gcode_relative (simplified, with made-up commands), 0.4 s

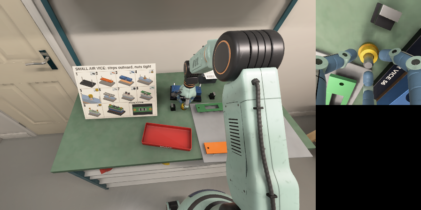R 551 -5 48, -1 -1 -100, 99 -16 -1, 40, tips 0 -29 147, 24 14 147, -24 14 147. Base. Head -5 52. Camera 44 203 700, 61 -5 -79, -9 -100 0

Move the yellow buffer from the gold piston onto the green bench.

G91 G1 X0.1 Y0.0 Z-4.2 A0.0 B0.0 C0.0 S44.0
